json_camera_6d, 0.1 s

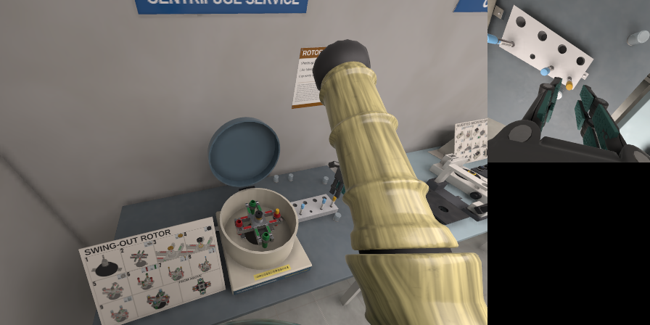R 464 138 960, -1 79 62, 86 -31 41, 36. Base. Camera 855, 0 -79 -62
{"arm": {"position": [0.464, 0.138, 0.960], "rotation": [-0.517, -0.533, 0.670, 0.856, -0.313, 0.411], "gripper": 0.036}, "base": [0.000, 0.000, 0.000]}

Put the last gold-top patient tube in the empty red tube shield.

{"arm": {"position": [0.463, 0.145, 0.965], "rotation": [-0.519, -0.534, 0.667, 0.855, -0.319, 0.409], "gripper": 0.036}, "base": [0.000, 0.000, 0.000]}
